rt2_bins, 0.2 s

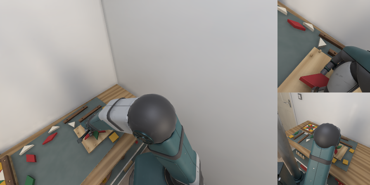R 247 521 61, -16 13 -98, 61 79 0, 18, tips 15 24 124, 15 70 125, 7 43 69. Base. Camera 21 178 680, 71 4 -71, 6 -100 0

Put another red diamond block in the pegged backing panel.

0 128 128 125 128 128 128 246 128 128 128 128 128 128 128 128 128 128 128 128
